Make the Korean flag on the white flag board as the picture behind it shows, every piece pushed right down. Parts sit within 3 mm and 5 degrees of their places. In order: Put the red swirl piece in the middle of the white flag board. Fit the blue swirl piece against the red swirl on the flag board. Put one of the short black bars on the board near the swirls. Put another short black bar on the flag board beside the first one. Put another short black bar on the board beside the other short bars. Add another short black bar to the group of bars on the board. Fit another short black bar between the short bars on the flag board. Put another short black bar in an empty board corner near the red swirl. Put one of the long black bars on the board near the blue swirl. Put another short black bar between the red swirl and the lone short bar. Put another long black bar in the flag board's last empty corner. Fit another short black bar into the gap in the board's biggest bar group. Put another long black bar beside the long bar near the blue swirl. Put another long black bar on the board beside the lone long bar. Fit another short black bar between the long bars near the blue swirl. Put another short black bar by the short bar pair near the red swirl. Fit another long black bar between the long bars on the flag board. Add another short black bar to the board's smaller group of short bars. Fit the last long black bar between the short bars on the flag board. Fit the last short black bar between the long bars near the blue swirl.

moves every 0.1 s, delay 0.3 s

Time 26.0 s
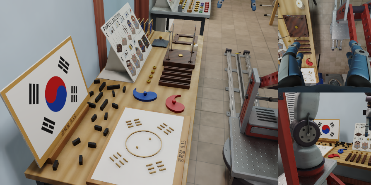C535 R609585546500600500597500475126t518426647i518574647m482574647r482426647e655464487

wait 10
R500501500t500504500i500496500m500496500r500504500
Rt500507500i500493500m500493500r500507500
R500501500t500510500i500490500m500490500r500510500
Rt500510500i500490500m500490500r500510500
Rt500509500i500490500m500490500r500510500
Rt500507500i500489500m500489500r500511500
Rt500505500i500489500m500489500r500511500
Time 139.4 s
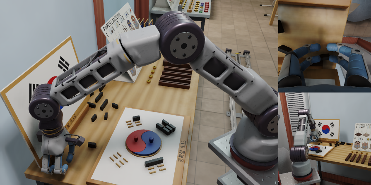C535 R437666384500600500483500401013t518484629i518513628m482519631r482481631e522563397

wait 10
R501500500
R502499499
R506498498
R511498497
R513498497
R512499497m500494497
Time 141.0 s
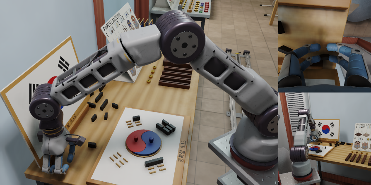C535 R438666384500600500483500401013t518484629i518513628m482518631r482481631e523563397

R507499498
hold
hold
hold
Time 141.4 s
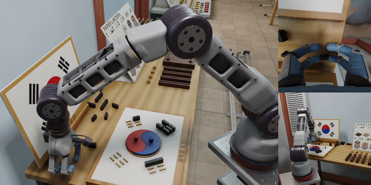C535 R443665382500600500483500401013t518484629i518513628m482518631r482481631e526559397

hold
R501501500
R500503500
R500503500
hold
R500502500t500498501i500503501m500497498r500503498
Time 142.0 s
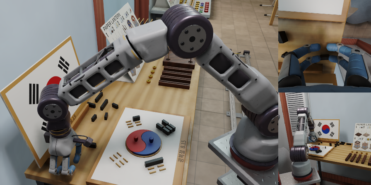C535 R443665382500600500483500401013t518484629i518513628m482518631r482481631e526559397

Rt500494501i500509502m500503499r500498499
Rt500491501i500512502m500507500r500494499
Rt500493501i500510502m500508501r500493500
R500500500m500506501
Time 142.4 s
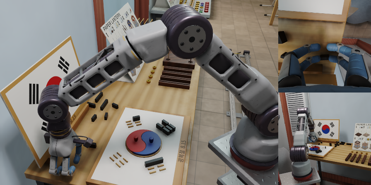C535 R443666382500600500483500401015t518483629i518514628m482518630r482481631e526559397

Rm500502500r500498500
hold
Ri500501500
hold
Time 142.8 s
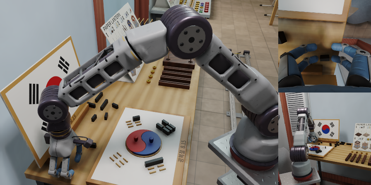C535 R443666382500600500483500401034t518475631i518525631m482526630r482474630e526560397

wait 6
R500499500
R500497500
R500494500i500499500
R500488501500497500500t500501500r500501500
R500485502500494500500
R500492503500494500500
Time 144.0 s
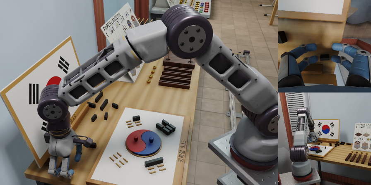C535 R443665382500600500483500401035t518475631i518525631m482525630r482474630e526559397

R499503503500496500500
R499506503
R500504501
hold
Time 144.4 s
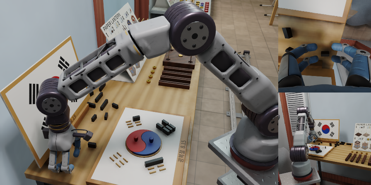C535 R443661383500600500490500400033t518475631i518525631m482525630r482475630e528558397

hold
R500500500
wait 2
R497503498500502500500
R494505497500504500500
R495505498
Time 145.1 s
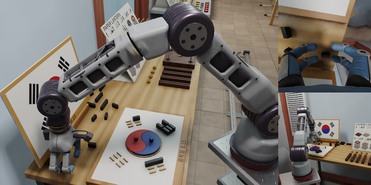C535 R443663384500600500491500400033t518476631i518525631m482525630r482475630e527558398

R498503499t500501500i500498500m500499500r500501500
R500504500t500504500i500495500m500495500r500505500
R500504500i500495500m500492500
R500503500t500504500i500495500m500495500
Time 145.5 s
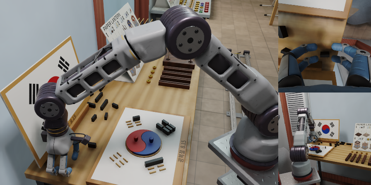C535 R441664383500600500487500401033t518476631i518525631m482525630r482475630e525560397

R500501500t500503500i500495500m500495500r500504500
Ri500495500m500496500r500504500
Rt500502500i500497500m500499500r500500501
Rt500503500m500501500r500499500
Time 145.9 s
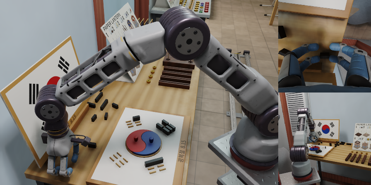C535 R441666383500600500487500401024t518480631i518519631m482519630r482480630e525561397

Rt500500499i500498499m500498499r500502499
Rt500501499i500495498m500494498r500506498
Rt500501499i500494498m500493498r500507498
R500497500t500502499
R501492501500501500500
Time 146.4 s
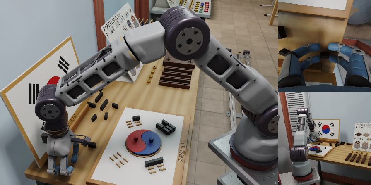C535 R441666383500600500488500401017t518483630i518515630m482518630r482481630e525561397

R507481506500504500500m500493497r500507497
R515473512500508500500
R527474520500515500500
R537481526500522499500
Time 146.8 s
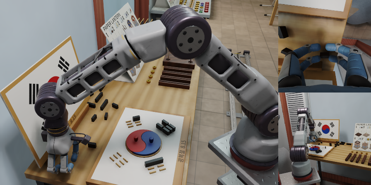C535 R442663383500600500486500401010t518484629i518510629m482518631r482481631e526560397

R541488531500525499500
R543494532501526500500
R543498532501526500500
R543498531500525499500
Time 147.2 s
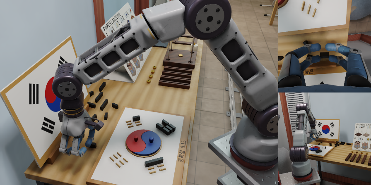C535 R454653392500600499462499408009t518484629i518510629m482518631r482481631e536549402

R543500532500525499500
R544500533500525499500
R543501532500525499500
R541502531501524500500
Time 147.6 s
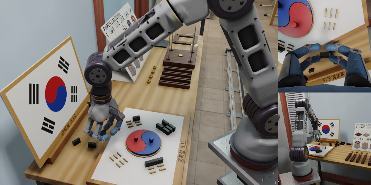C535 R473652406500600500430500428009t518484629i518510629m482518631r482481631e550539408

R538504528501520500500
R532506523500514499500
R523509516500508499500
R514510510
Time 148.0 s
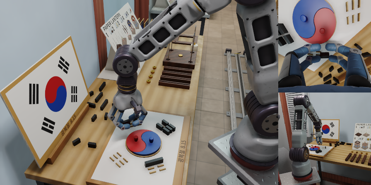C535 R491653420499600500409499458009t518484629i518510629m482518631r482481631e564533413

R506508505
R502505502
hold
hold
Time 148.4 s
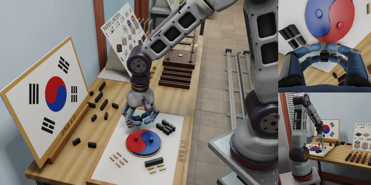C535 R499657426500600500405500467009t518484629i518510629m482518631r482481631e569531415

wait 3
R499502500
R499504500
R499505500
R500505499500501500500
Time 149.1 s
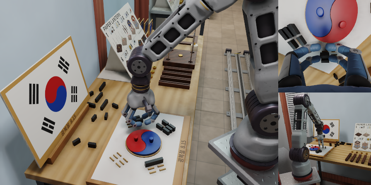C535 R500658426500600500406500467009t518484629i518510629m482518631r482481631e569531416

R500505499
R500504500
R500503501
R500503500
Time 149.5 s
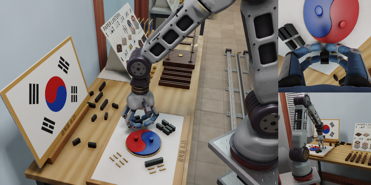C535 R499660426500600500405500468009t518484629i518510629m482518631r482481631e567532416

hold
R500500500
hold
hold
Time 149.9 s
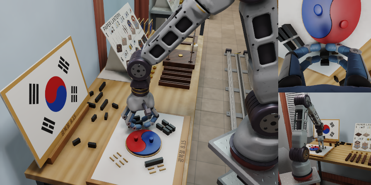C535 R499661426500600500405500468009t518484629i518510629m482518631r482481631e566532416

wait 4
R500499500t500497501i500504501m500497498r500503498
Rt500493501i500511501m500503499r500498499
Rt500491502i500514502m500506500r500495500
Ri500512501m500507500r500494500
hold
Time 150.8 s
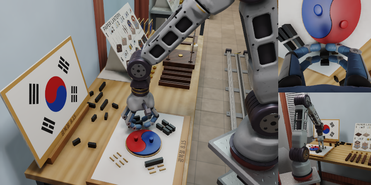C535 R499661426500600500405500468010t518484629i518510629m482518631r482481631e566532416

Rt500499500r500498500
hold
R500497500
R498493502t500504500i500498500m500498500r500502500
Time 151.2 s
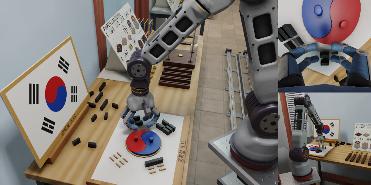C535 R499661426500600500405500468033t518475631i518524630m482524631r482476631e566532416

R492488513500502500500t500507500i500495500m500495500r500505500
R485486525500505500500
R478488535500509500500i500495500m500495500r500505500
R474492541500513500500i500495500m500495500r500505500
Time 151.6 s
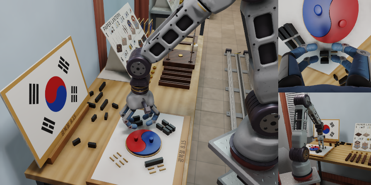C535 R499659427500600500405500468031t518477631i518524630m482524631r482476631e567531416

R472497545500515500500t500501500m500495500
R472499545501515500500t500502500m500497500
R471500545501515500500t500500499i500497499m500497499r500503499
R470500544501515500500t500499500i500499500m500499500r500501500
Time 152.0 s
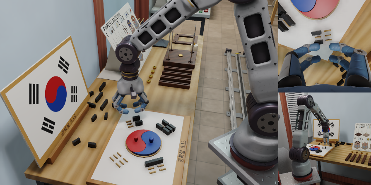C535 R489654443500600499401500483020t518482631i518518630m482518631r482482631e563534421

R469500543501515500500t500500499i500499500m500499500r500501500
R468500541501515501500t500503499i500496499m500496499r500504499
R465500538500515501500t500501500i500499500m500499500r500501500
R462502531500514500500t500501500i500501500m500501500r500499500
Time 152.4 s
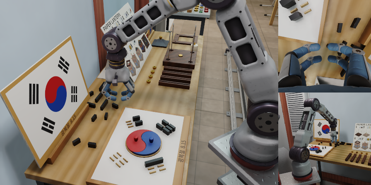C535 R476654462501600500400501505018t518482630i518516630m482515630r482484630e552540430

R464509521501511500500t500500501i500502501
R469516511501508501500i500502501
R481519505500505501500
R492518501
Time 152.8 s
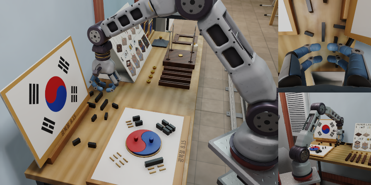C535 R461654477501600499404501526015t518484630i518515630m482515630r482485630e540550440

R498511500
R500506500
hold
hold
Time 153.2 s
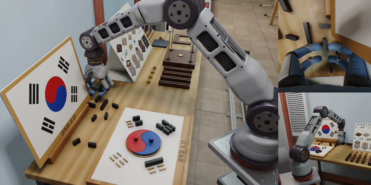C535 R454662479500600499405500532016t518484631i518516631m482516630r482484630e532559443

hold
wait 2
R499503500
R499506500t500502500i500498500m500499500r500501500
R500507500500501500500t500505500i500495500m500495500r500505500
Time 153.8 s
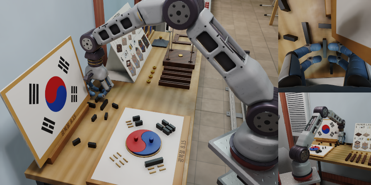C535 R454663479500600500405500532016t518484631i518516631m482516630r482484630e532559443

R500505500t500505500
R500503500t500504500i500495500m500495500r500505500
Rt500503500i500495500m500495500r500505500
Rt500503500i500495500m500495500r500505500
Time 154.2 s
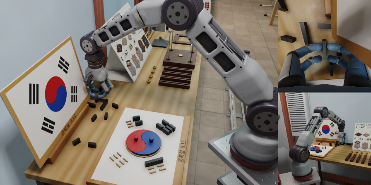C535 R454665479500600500406500533010t518487631i518513631m482514630r482486630e531560443

Rt500499500i500499500m500499500r500501500
R500501500t500501498i500496497m500496497r500504497
Rt500503497i500494496m500495496r500506496
Rt500503498
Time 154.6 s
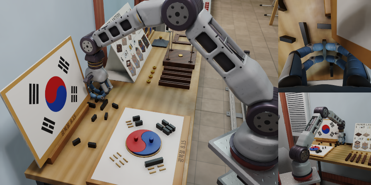C535 R454665479500600500406500533004t518490632i518510632m482510631r482490631e531560443

Ri500495497r500505497
R502498501
R505494503
R511483507
R516474506500499500500
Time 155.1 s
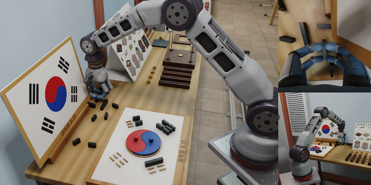C535 R454665479500600500406500533005t518489631i518510631m482510631r482489631e531560443

R515471491500496500500
R511476472500492500500
R509485457501487500500
R510493451500484499500
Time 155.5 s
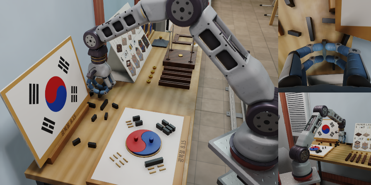C535 R459659481500600500405500532005t518489631i518510631m482510631r482489631e536556443

R510497448500483499500
R510499448500482500500
R511500447500482500500
R511500448499482499500
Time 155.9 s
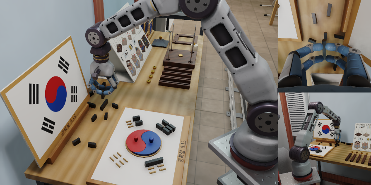C535 R463652465500600500401500516005t518489631i518510631m482510631r482489631e542547434

R510499448499482500500
R510500448499482500500
R511500448500482500500
R510500448500482500500
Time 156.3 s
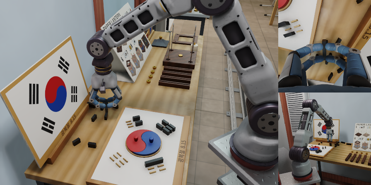C535 R468651442500600501401500489005t518489631i518510631m482510630r482489631e548542423

R510500448499482499500
R510501448499482499500
R510502449499482500500
R510503450499483500500
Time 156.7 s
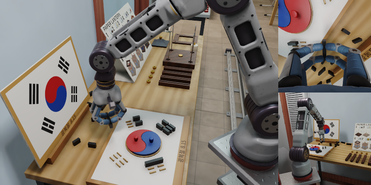C535 R472651420500600501407500463005t518489631i518510631m482510630r482489631e552538414

R509506456500487500500
R508509463500492500500
R505511474499496500500
R503511484
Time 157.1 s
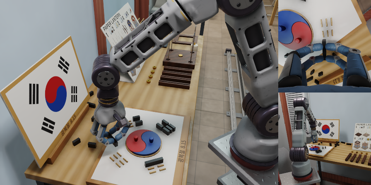C535 R476652398500600500420500440005t518489631i518510631m482510630r482489631e555537406

R502509493
R500505498
hold
hold
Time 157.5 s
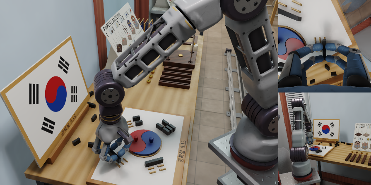C535 R479657386500600500425500434005t518489631i518510631m482510630r482489631e554538401

hold
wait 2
R501501500
R501503500
R501505500t500503498m500496498r500506497
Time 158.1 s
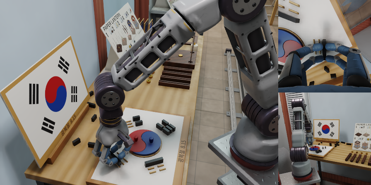C535 R479658385500600500425500434005t518489631i518510631m482510630r482489631e553538400

R501506501
R500505501
R500504500
R500503500
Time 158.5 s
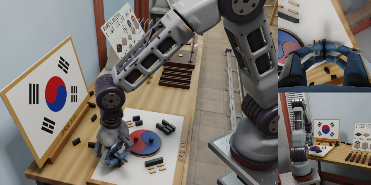C535 R479659385500600500425500434005t518489631i518510631m482510631r482489631e553538400

R500503500
hold
R500500500
hold
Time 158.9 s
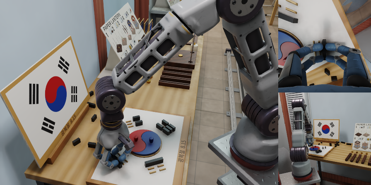C535 R479661385500600500425500434005t518489631i518510631m482510630r482489631e552539400

hold
hold
hold
hold
R500499500t500502499i500496499m500497499r500504498
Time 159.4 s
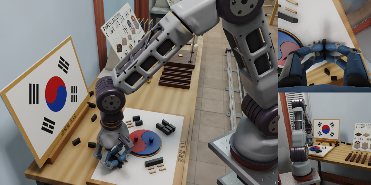C535 R479661385500600500425500434005t518489630i518510631m482510631r482489631e552539400

Rt500501500i500499500m500499500r500501500
Rt500499500i500501500m500501500r500499500
hold
Rt500498500i500502500m500502500r500498500
Rt500496500i500505500m500504500r500496500
Rt500496500i500505500m500505500r500495500
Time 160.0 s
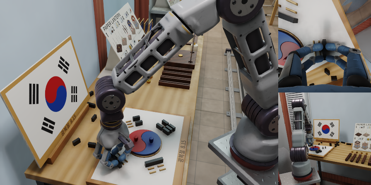C535 R479661385500600500425500434005t518489631i518510631m482510631r482489631e552539400

hold
R500497500r500498500
R498494502500499500500
R490490509500495500500
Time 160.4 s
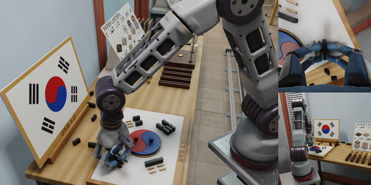C535 R479661385500600500425500434014t518485631i518514631m482514631r482485631e552539400

R481489516500489500500
R472491523500481500500
R467496528500475499500
R465500530500473500500
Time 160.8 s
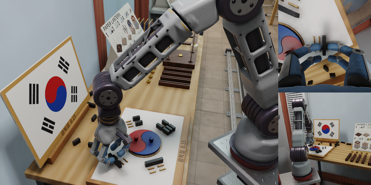C535 R476657388500600500429500430015t518484631i518516631m482516631r482484631e552539401

R466503529500474500500
R470507525501477500500
R476511520501481500500
R484513513500488501500
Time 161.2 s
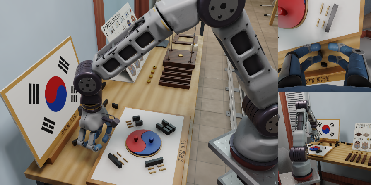C535 R462656400500600500458500409015t518484631i518516631m482516631r482484631e544543405

R492514507500495501500
R497510502
R500505501
R500502500500500500500
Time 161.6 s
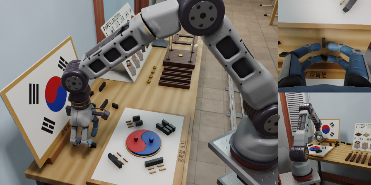C535 R453661407500600500480500402015t518484631i518516631m482516631r482484631e535549409

hold
hold
hold
hold
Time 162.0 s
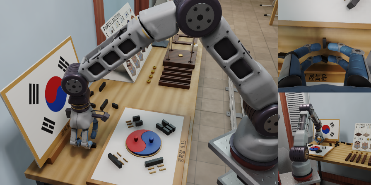C535 R453663408500600500481500402015t518484631i518516631m482516631r482484631e534551409

R500503500
R500507500t500503500i500498500m500498500r500502500
R500507500t500506500i500495500m500495500r500505500
R500505500i500495500m500495500r500505500
Rt500504500i500494500m500495500r500506500
Rt500503500i500494500m500495500r500506500
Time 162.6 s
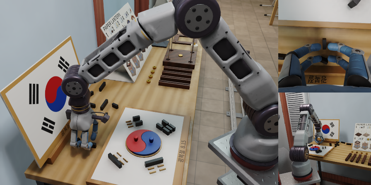C535 R453665408500600500481500402013t518486631i518515631m482515631r482485631e533551409

Rt500498500i500499500m500495500r500506500
Ri500500499m500495500r500505500
Rt500501499i500497498m500499499r500502499
Rt500505498i500493497m500496497r500504497
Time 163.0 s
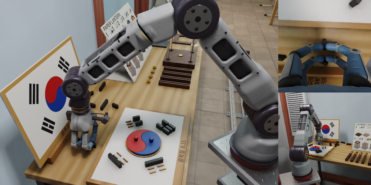C535 R453665408500600500481500402005t518490631i518510632m482509631r482491631e533552409

Rt500505498i500493497m500496496r500504496
Rr500504497
R500497500
R502492500
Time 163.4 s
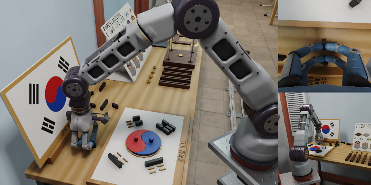C535 R453665408500600500481500402005t518489631i518510631m482507630r482494630e533552409

R508482503500502500500
R517474506500505500500
R529474511500510500500
R541481515500514500500
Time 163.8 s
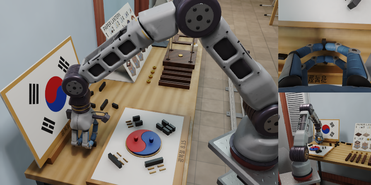C535 R454663408500600500480500402004t518489631i518509631m482507629r482494630e533551409

R547488517500515500500
R548493518500515500500
R549497518500515499500
R549499518500516499500
